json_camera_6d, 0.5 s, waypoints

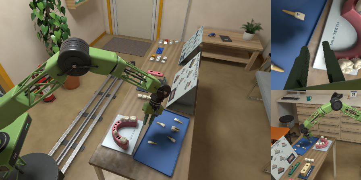R 68 207 998, -28 89 36, -91 -13 -41, 27. Base. Camera 913, 0 -74 -68
{"arm": {"position": [0.068, 0.207, 0.998], "rotation": [0.314, 0.444, -0.839, -0.906, -0.125, -0.405], "gripper": 0.027}, "base": [0.000, 0.000, 0.000]}

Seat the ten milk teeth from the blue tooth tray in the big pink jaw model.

{"arm": {"position": [0.166, 0.259, 0.991], "rotation": [0.495, 0.764, -0.413, -0.764, 0.157, -0.626], "gripper": 0.027}, "base": [0.000, 0.000, 0.000]}
